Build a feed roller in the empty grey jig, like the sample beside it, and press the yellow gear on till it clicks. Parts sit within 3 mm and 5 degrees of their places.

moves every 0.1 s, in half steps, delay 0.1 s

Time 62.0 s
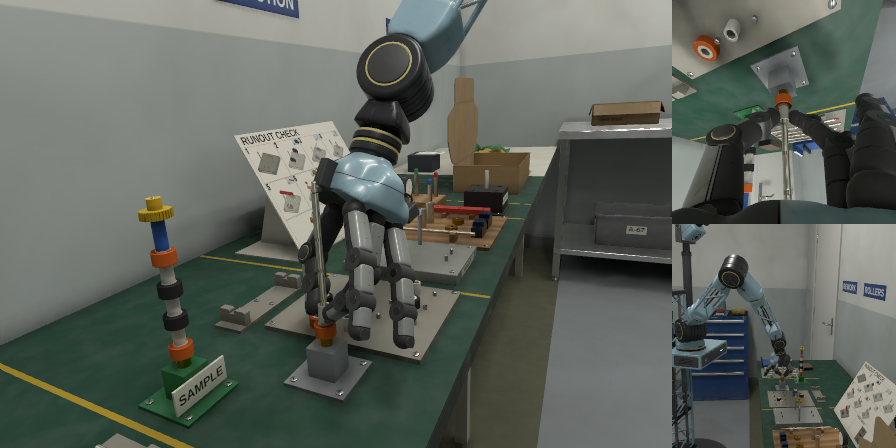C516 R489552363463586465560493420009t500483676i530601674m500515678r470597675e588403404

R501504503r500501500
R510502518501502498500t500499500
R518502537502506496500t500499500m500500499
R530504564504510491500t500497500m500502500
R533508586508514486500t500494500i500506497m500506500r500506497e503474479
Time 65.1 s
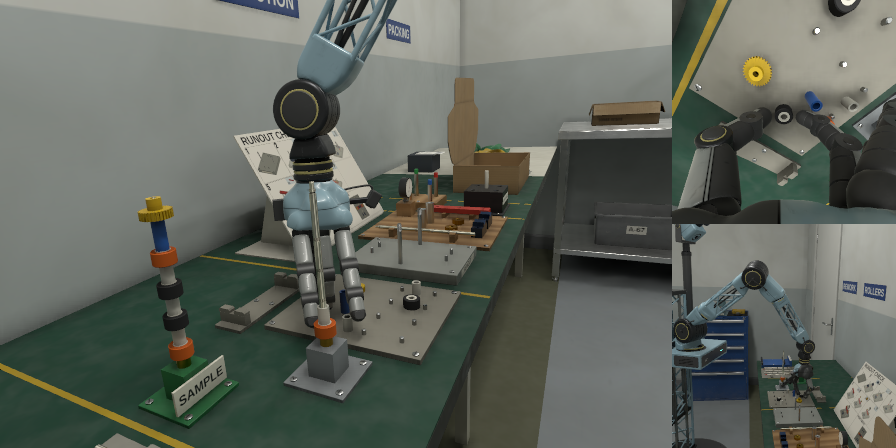C516 R486568407501600495517495402030t500472676i530625657m500526678r470625657e554406393

Rt500505500m500494500
Rt500505500m500494500
Rt500502499m500497498r500499501
Rt500504498i500497503m500493496r500495504
Rt500507497i500493506m500488495r500493506
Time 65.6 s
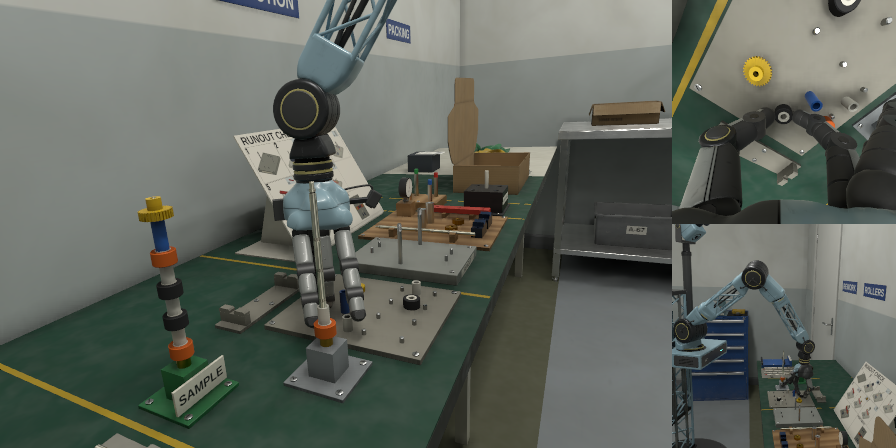C516 R486568407501600495517495402022t500475676i530624657m500521678r470624658e554406393

R501498498i500493506r500492506
R501480498i500492506r500492506
R501456498i500492506m500490497r500492506
R501426498500494500500i500492506r500492505
R500404500500486500500i500492505r500492505
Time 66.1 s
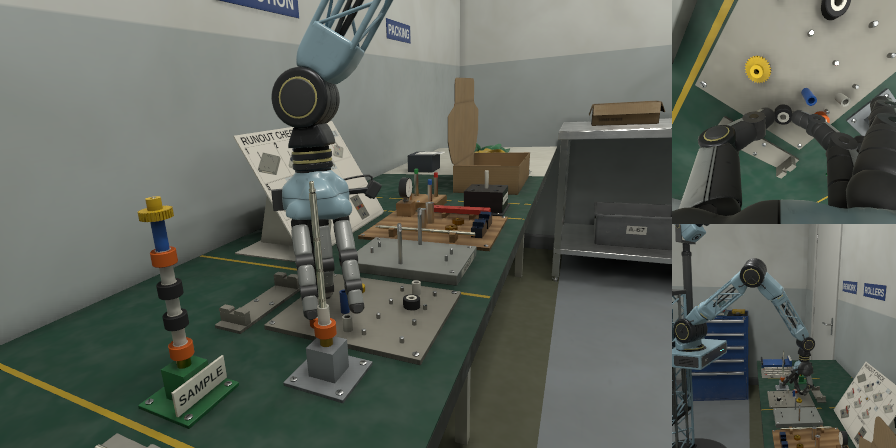C516 R486562406501600495517495402021t500476675i530613666m500520677r470613666e556404392

R500388500498474499500i500492505r500492505
R500378500498466499500i500493504r500492505
R501376494498464499500i500493504r500492505
R501376483500464500500i500494503r500491504
R502386461500470500500
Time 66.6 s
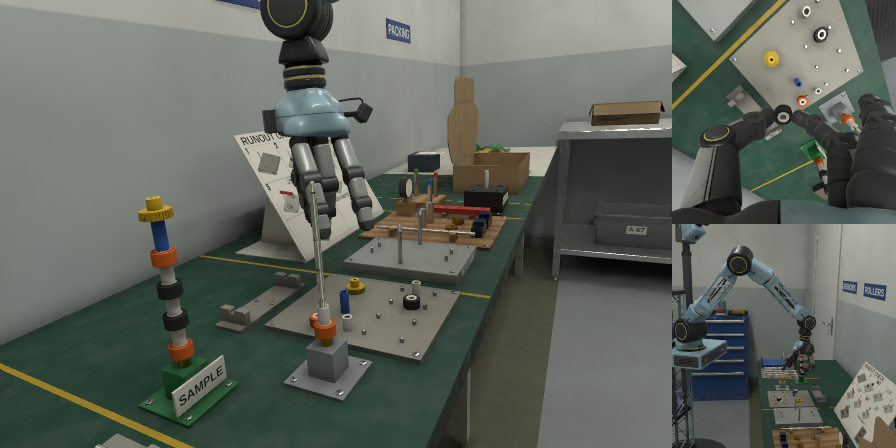C516 R486532405502600495541495409021t500476675i530602673m500520678r470600674e569390385

R502398442498476499500i500496502r500495502
R504416420499484497500i500496502
R503432407498490499500
R504446396498494499500
R504454396
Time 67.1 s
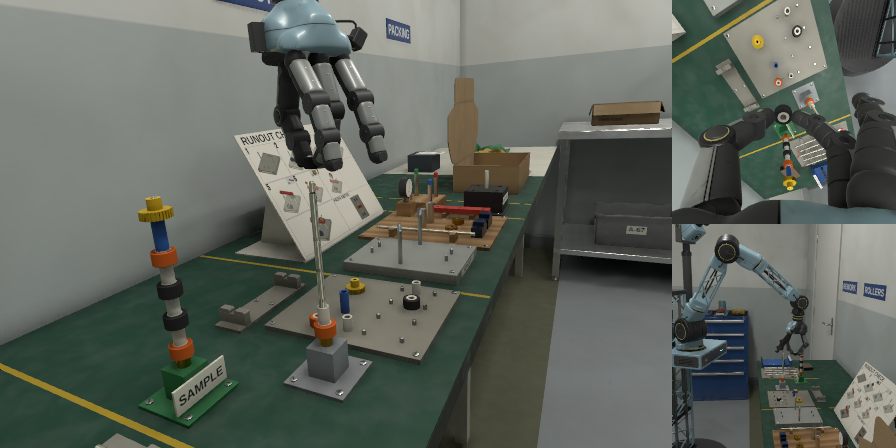C516 R487509387503600496556495417021t500476675i530597676m500520678r470594676e579377370

R504460396
R505462403
R504470425
R503480451
R500492476
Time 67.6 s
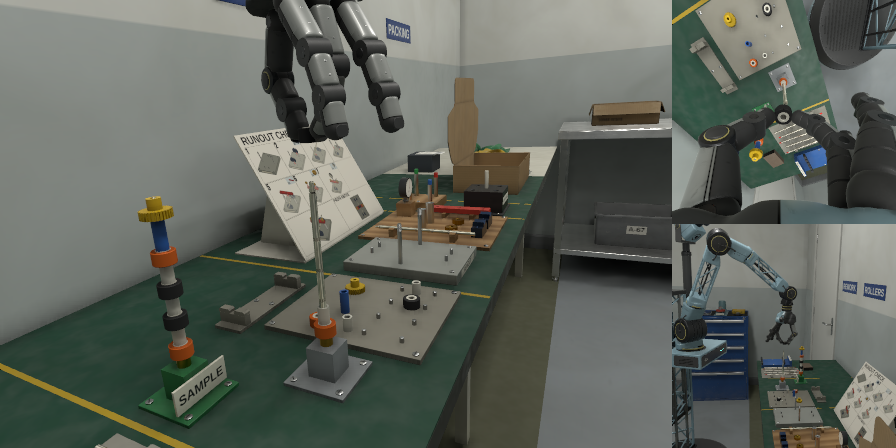C516 R488500363503600496556495418021t500476675i530596676m500520678r470594676e583367351

hold
hold
hold
hold
hold
hold
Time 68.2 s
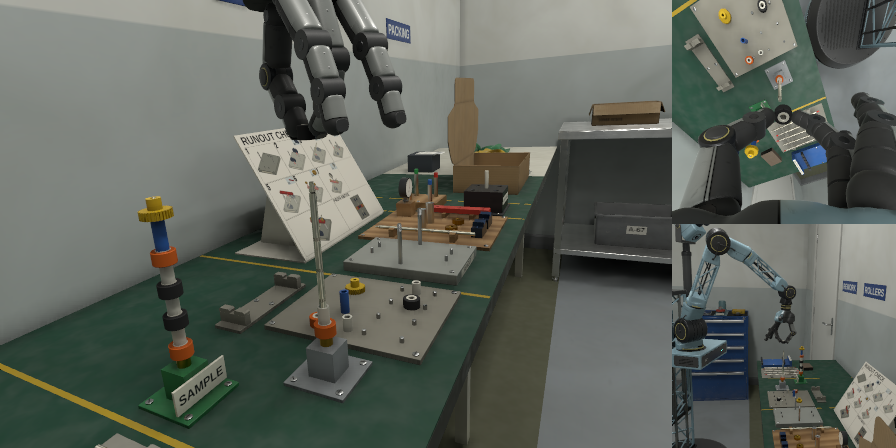C516 R488499362503600495556494418021t500476675i530596676m500520678r470594676e583367351

R500520500
R499540502
R497550503
R497546503
R499540502
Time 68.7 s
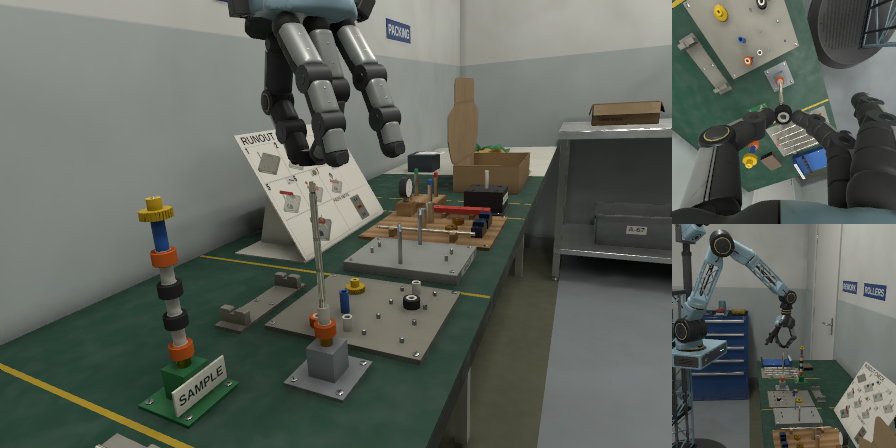C516 R488507362503600495556494418021t500476675i530596676m500520678r470594676e580370355

R499536502499500502500
R502540501495500511500
R504550500489500519500
R508562502483500527500
R507570503478500534500
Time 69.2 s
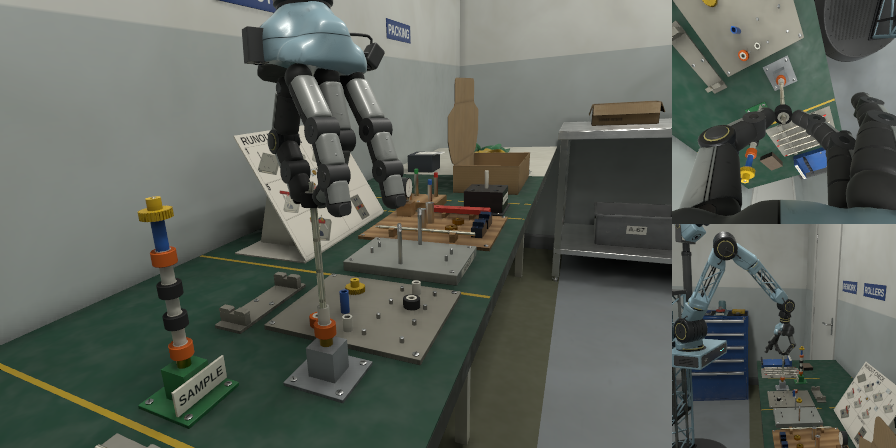C516 R488519362495599490557494418021t500476675i530596676m500520678r470594676e578373362

R509574504474500537500
R509574504475500535500e550566617
R507572503479500532500e544576615
R504568502482500529500e540582609
R504560502489500519500e526574587
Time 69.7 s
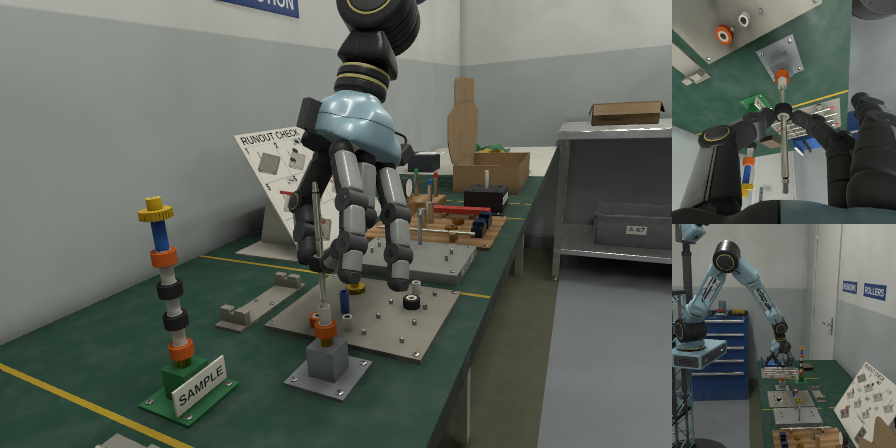C516 R489539363465589469559495419021t500476675i530596676m500520677r470594676e590391393

R502554501493500510500e503556556
R499536497e492530527
Re494510508
hold
hold
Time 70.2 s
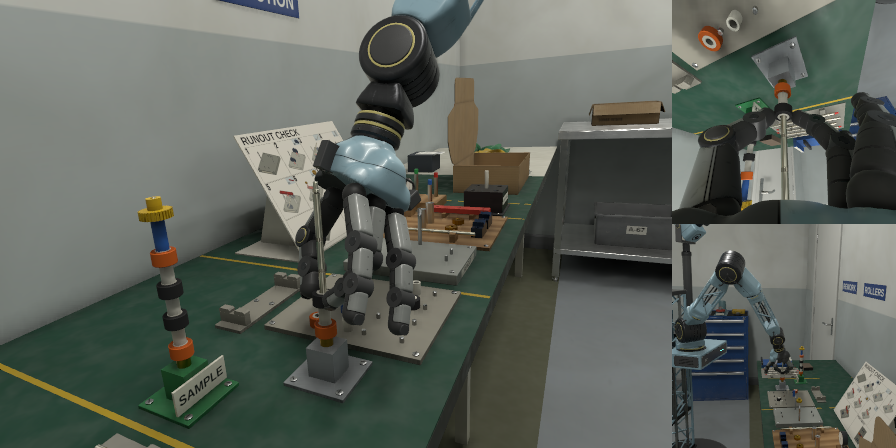C516 R489547363462586467559495419021t500476675i530596676m500520678r470594676e590399401

hold
R502500501i500499500m500492497
R500502500t500503499m500497499
Rt500499500i500501500m500501500
R502500501500502500500i500501500
R508486506501504498500t500499500
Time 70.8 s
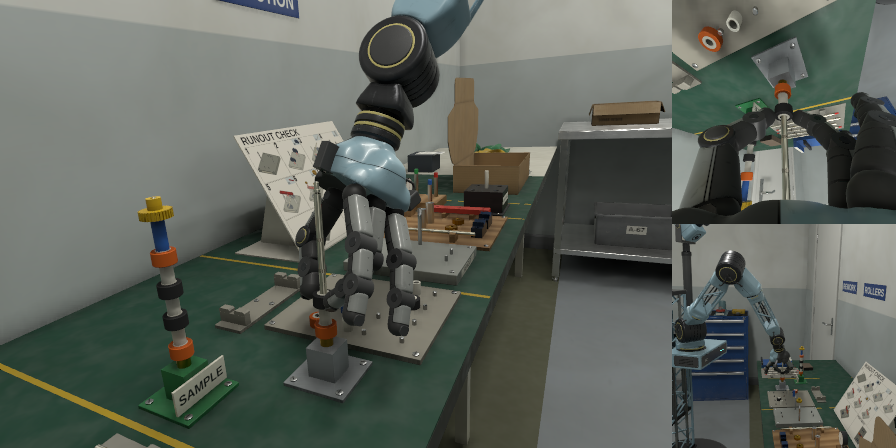C516 R489547363462586467559495419023t500475675i530596676m500522678r470594676e589399400

R514468508501506498500t500499500m500501500
R513440506502510496500t500497500m500502500
R507416503502518495500t500493500i500506497m500507500r500507497
R503396499503522493500t500492500i500516491m500508500r500516491e546424418
R501388498503524493500t500495500i500521487m500507500r500517491
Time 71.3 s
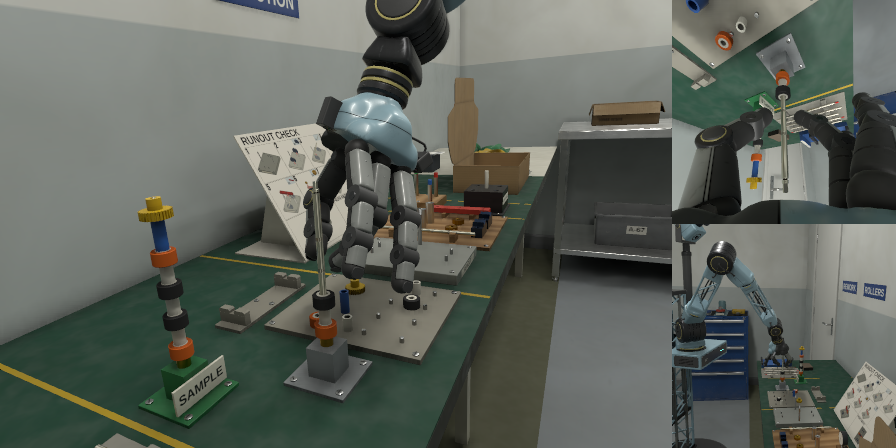C516 R491530364461588474548495412034t500470675i530603673m500527678r470601673e598384386

R501386503502526492500t500497500i500519487r500516490e549432408
R497392503501530489500i500511492r500514490e535436399
R488410512500538485500i500507493r500512491
R476432518498544481500i500505496r500509493
R466460522497546479500e451476444
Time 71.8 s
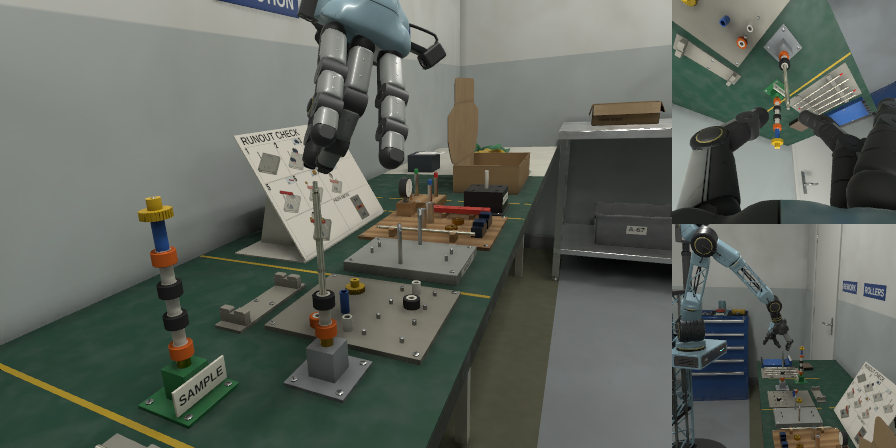C516 R491507366465592485523493403041t500467675i530621660m500531678r470622659e604370365

R463482527496544476500e448498489
R463494529496546476500e446514522
R460500530496548476500e445524539
R462506531496550474500e444532551
R469522534494554475500e438536549
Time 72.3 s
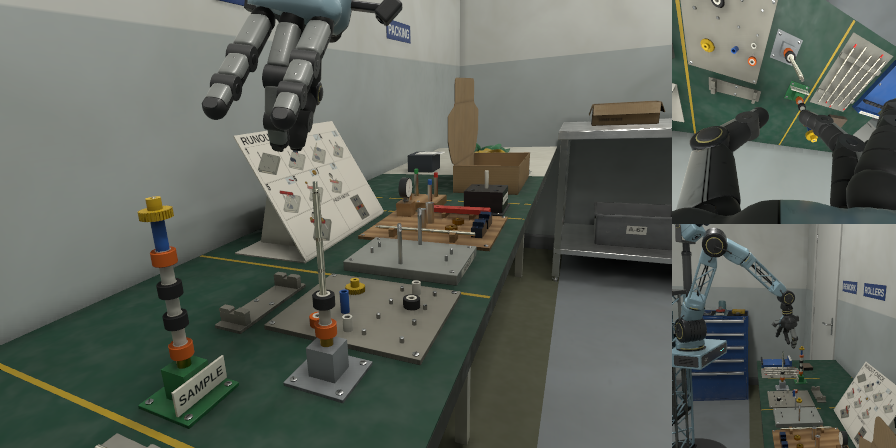C516 R481503373481598492479488403041t500467675i530624657m500531678r470625657e591370362

R478540534495556478500e433534535
R496564529496552480500
R513588524498548486500
R530604520499542493500
R542610515501536498500
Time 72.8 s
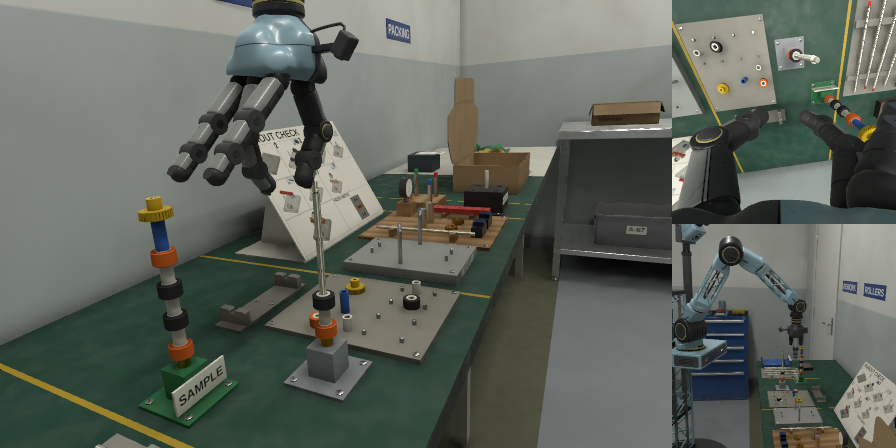C516 R480519381496600493436492424041t500467675i530624657m500531678r470625657e576379372

R548614511502532501500
R548614511501528503500
R545608512501528503500
R542598510500526500500
R532576508500520500500
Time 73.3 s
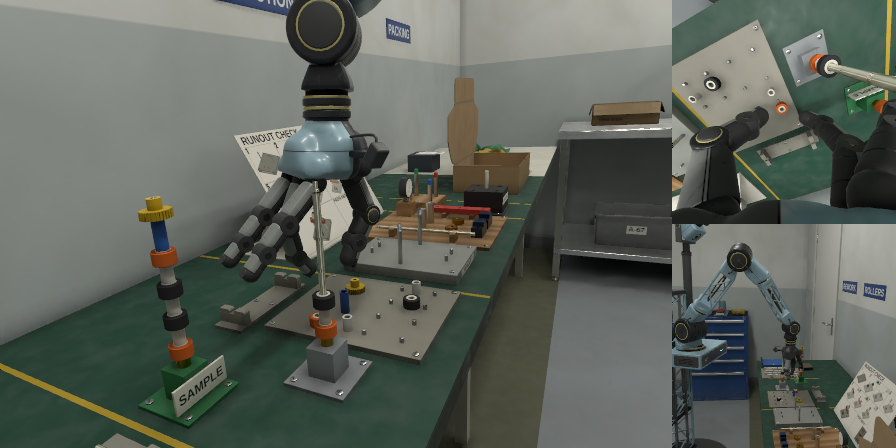C516 R491548384494600495417492444041t500467675i530624657m500531678r470625657e566386378

R520550505502512501500
R511522501502506501500
R504506500
hold
hold
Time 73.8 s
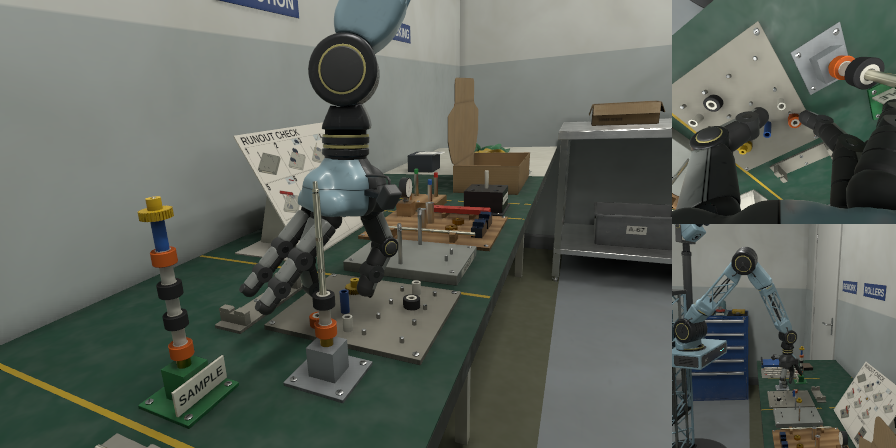C516 R495557385494600496413492451041t500467675i530624657m500531678r470625657e561390380

hold
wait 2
R500512500t500502500m500497500
R500526500t500504500m500495500
R498538499
R501540498t500504500m500496500
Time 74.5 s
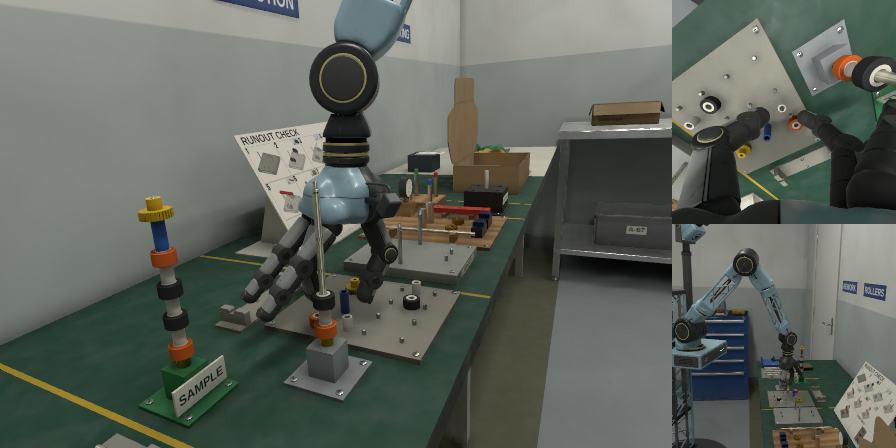C516 R495561385494600496413492451036t500469675i530624657m500528678r470625657e559391380

R501536498t500504500m500496500
R500526500m500496500
R500514500t500504500m500496500
R500504500m500496500
Rt500504500m500496500
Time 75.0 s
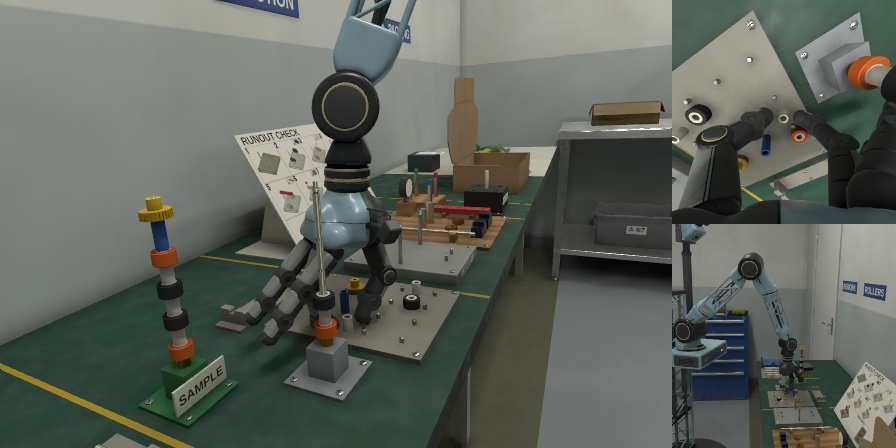C516 R495568385494600496413492451024t500475675i530624657m500522678r470625657e554396382

Rm500496500
Rt500503500m500496500
Rt500503500m500496500
Rt500503500m500496500
Rt500503500m500496500
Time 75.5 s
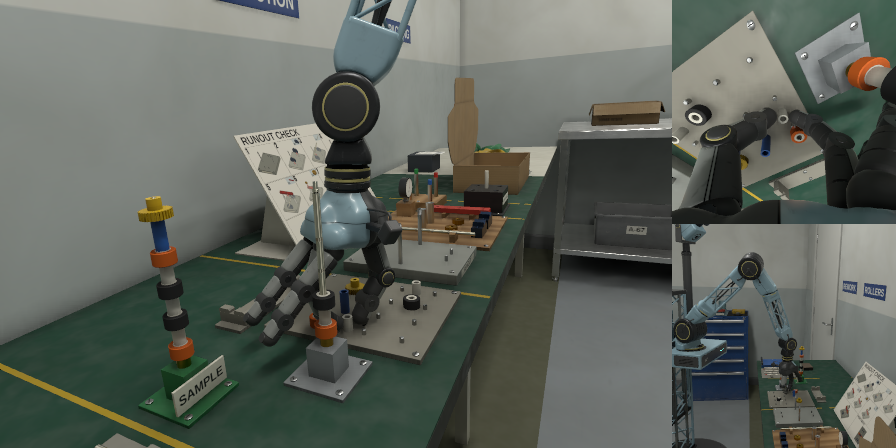C516 R495568385494600496413492451015t500478675i530624657m500516678r470625657e554396382

Rt500503501m500495500
Rt500500501m500499500
R500496500t500501499i500499501m500496498
R500480500t500504498i500496504m500492496r500496503
R500458500t500507497i500493506m500489495r500492507
R500430500i500491507r500492506
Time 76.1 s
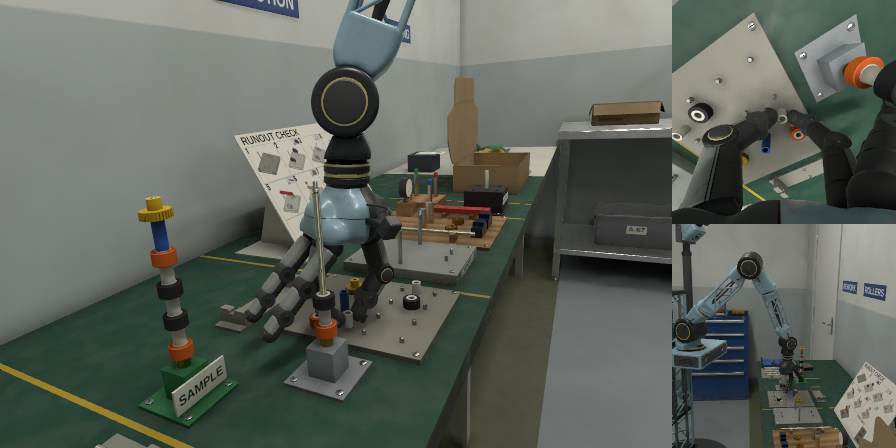C516 R494563385493600496413492451009t500480675i530620661m500513677r470621660e556393381

R502410501500498500500i500490507r500492506
R500392500500494500500t500507498i500494505r500492506
R500382500500494500500i500498501r500492505e579446468
R500378500498494499500i500501499r500492505
R500376500498492499500i500499501r500492505
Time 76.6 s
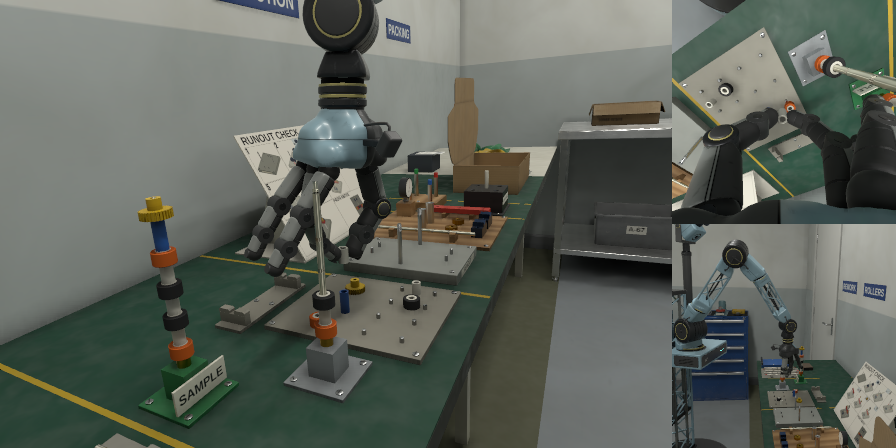C516 R495539385493600496415492448009t500481675i530608670m500513677r470609669e570382374

R496380489498488499500i500495503r500492505
R491384476498486499500i500495503r500492504
R485398456498482499500i500498501m500491497r500495502
R481416436498476499500i500498501r500497501
R479442422498474499500i500498501r500496502
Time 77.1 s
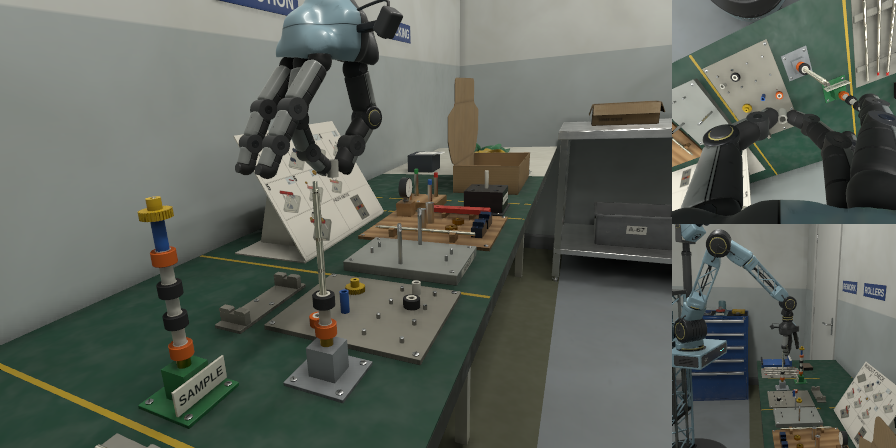C516 R493510378494600495422492438009t500481675i530604672m500513677r470598675e585370360

R477462421500474500500
R479480435500480500500i500497501m500490496
R486490454498486499500
R495496478498492499500i500497501
Ri500496502
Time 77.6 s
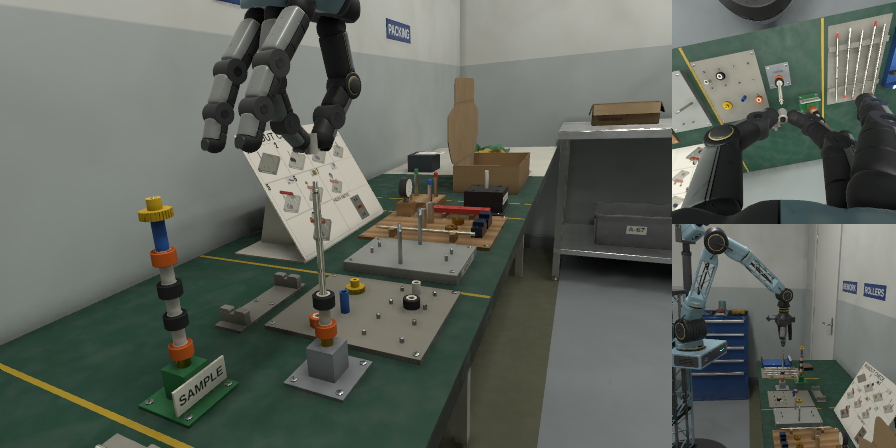C516 R488503362495600494435492425009t500481675i530600674m500513678r470595677e586367351

R500500500
Ri500496502
hold
hold
hold
hold
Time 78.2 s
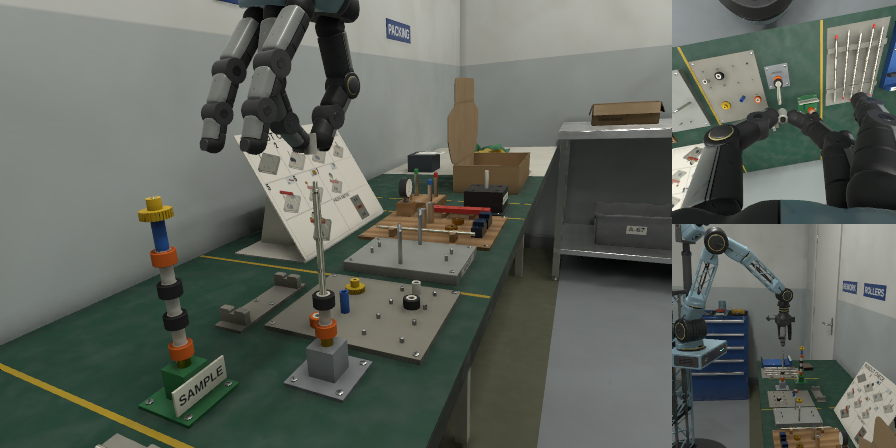C516 R488503362495600494435492424009t500481675i530595676m500513678r470595677e586367352

Re495498487
Re490494478
Re490494473
Re491494476
Re491496476
Re490494478
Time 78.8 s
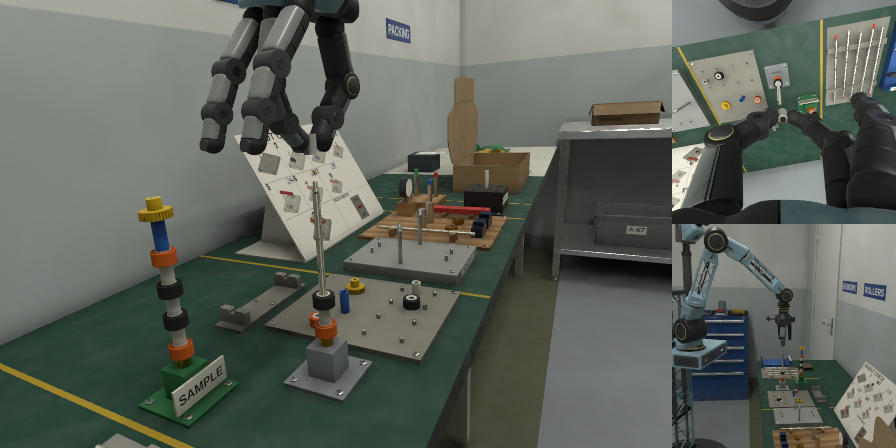C516 R488503362495600494435492424009t500481675i530595676m500513678r470595677e584366347

Re490496478
hold
Re491496481
hold
Re490496478
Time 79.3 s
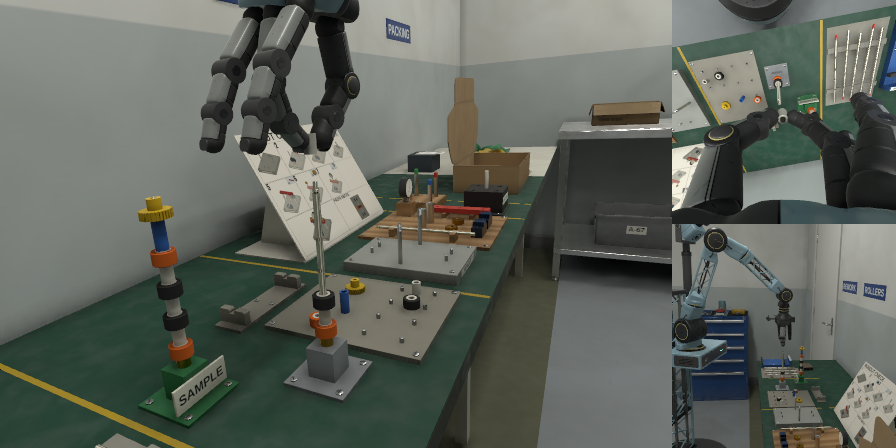C516 R488503362495600494435492424009t500481675i530595676m500513678r470595677e582365342

hold
R500498500e492498479
Re492498479
hold
Re491498485
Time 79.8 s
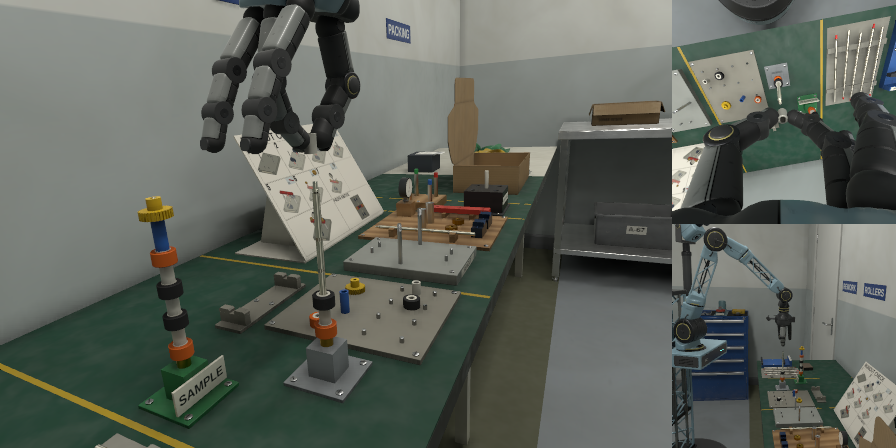C516 R488503362495600494435492424009t500481675i530595676m500513678r470595677e580364337

hold
Re492498483
hold
Re492498483
hold
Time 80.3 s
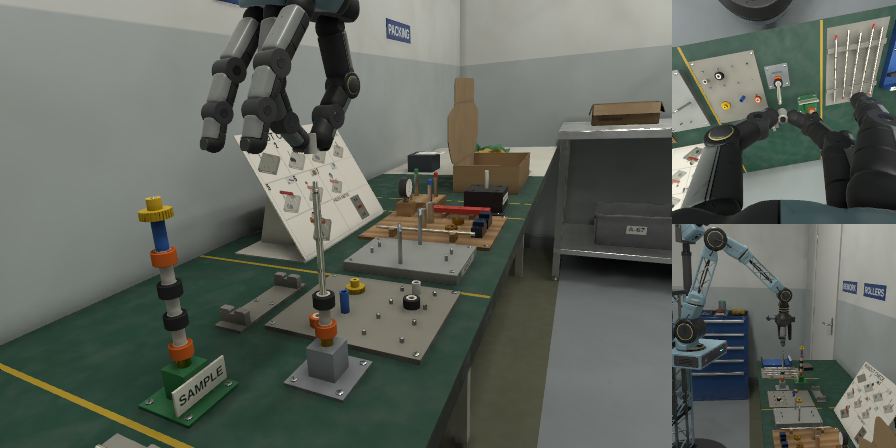C516 R488503362495600494435492424009t500481675i530595676m500513678r470595677e578363334

Re493498481
hold
Re492500483
hold
Re492500483
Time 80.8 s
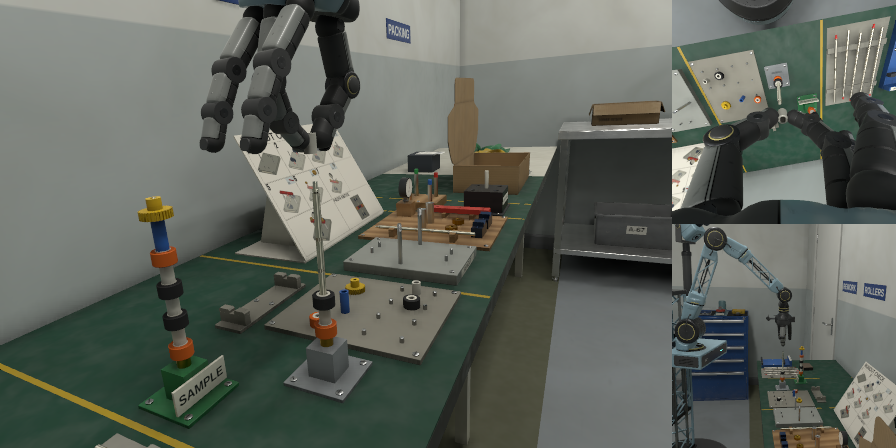C516 R488503362495600494435492424009t500481675i530595676m500513678r470595677e576363330

hold
Re491500485
hold
Re491500485
R502514501
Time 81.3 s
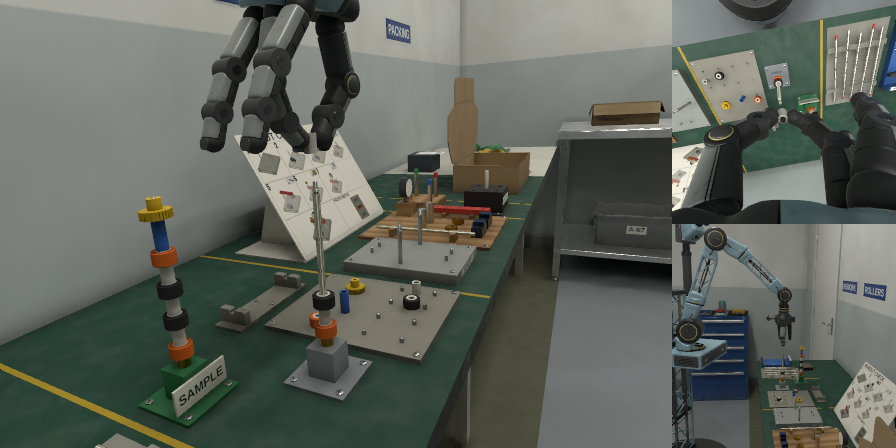C516 R488503362495600494435492424009t500481675i530595676m500513678r470595677e575363327

R504532500
R504542502
R503538503
R500534500503500503500
R501538498506500507500
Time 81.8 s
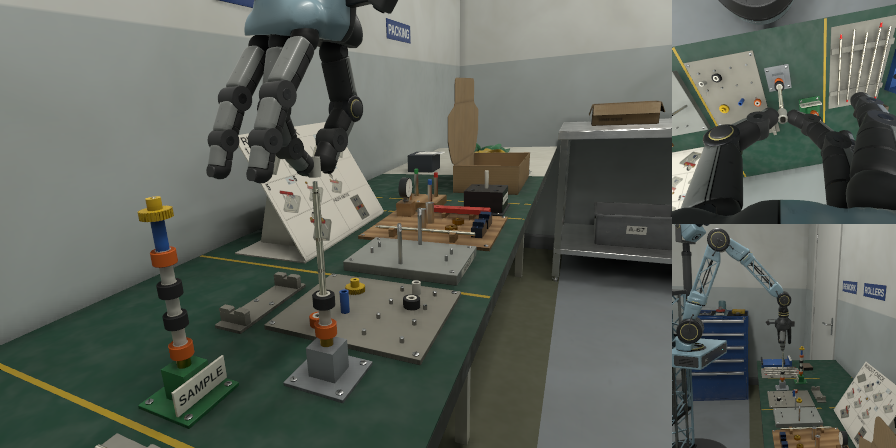C516 R489511363495600494435492424009t500481675i530595676m500513678r470595677e570365328

R502552495513500515500
R504564495520500523500
R505572494524500529500
R505574494526500530500
R504574495526500530500
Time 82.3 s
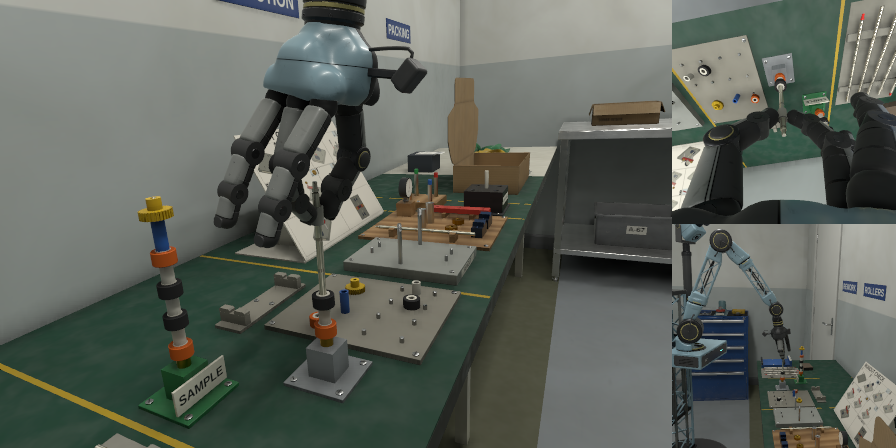C516 R489524362481598506436493424009t500481675i530595676m500513678r470595677e568365327

R502572495524500529500
R504562495521500525500e427528477
R505550498519500520500e432530484
R504532500514500513500e453522492
Re477512494
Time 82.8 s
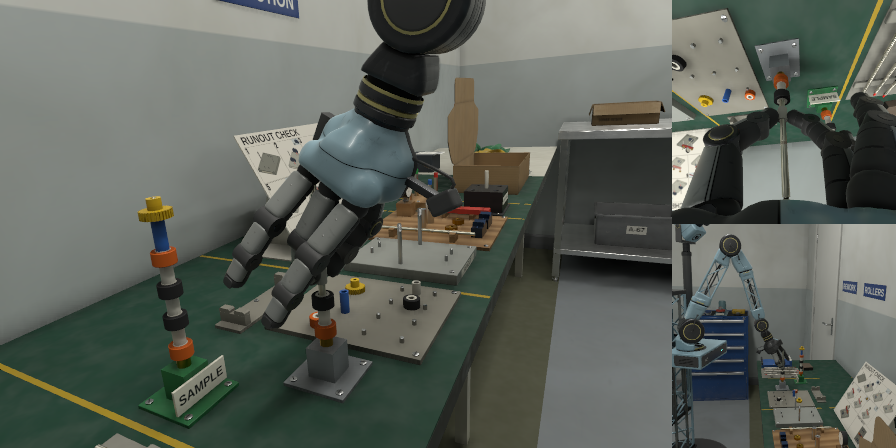C516 R489541361460588525438493422009t500481675i530595676m500513678r470595677e552371323

Rt500507497i500499500m500491497
hold
Rt500506497
R500500500t500503499m500496498
R500502500t500499501i500501500m500499500
